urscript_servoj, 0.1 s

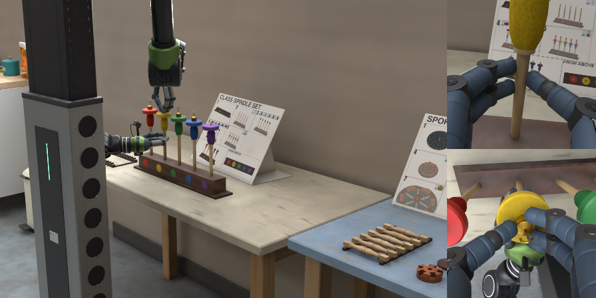R joints -44 11 90 26 -74 135, 409 152 261, -1 -4 -100, -5 -100 4, 7, tips 0 -12 144, 12 12 146, -12 12 146. L joints 6 -15 51 125 -68 -62, 403 150 146, 100 -5 0, -5 -100 0, 7, tips 0 12 145, 12 -12 146, -12 -12 146. Torso joints 837. Base. Camera -1139 -1610 740, 70 66 -26, 68 -73 0
servoj([-0.7604, 0.1931, 1.5744, 0.4599, -1.2946, 2.3632]) # right
rq_move(241) # right
set_thumb([0.000, -0.012, 0.144]) # right
set_index([0.012, 0.012, 0.146]) # right
set_middle([-0.012, 0.012, 0.146]) # right
servoj([0.1081, -0.2685, 0.8840, 2.1825, -1.1849, -1.0851]) # left
rq_move(242) # left
set_thumb([0.000, 0.012, 0.145]) # left
set_index([0.012, -0.012, 0.146]) # left
set_middle([-0.012, -0.012, 0.146]) # left
set_torso([0.837])
set_base([0.000, 0.000, 0.0000])

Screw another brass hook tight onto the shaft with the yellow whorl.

servoj([-0.8072, 0.1535, 1.6241, 0.2142, -1.1406, 2.8024]) # right
rq_move(255) # right
set_thumb([0.000, -0.009, 0.143]) # right
set_index([0.012, 0.010, 0.145]) # right
set_middle([-0.012, 0.010, 0.145]) # right
servoj([-0.1534, -0.2776, 0.8805, 2.5709, -1.0449, -1.2651]) # left
rq_move(255) # left
set_thumb([0.000, 0.001, 0.140]) # left
set_index([0.012, -0.003, 0.142]) # left
set_middle([-0.012, -0.001, 0.141]) # left
set_base([0.000, 0.000, -0.0001])
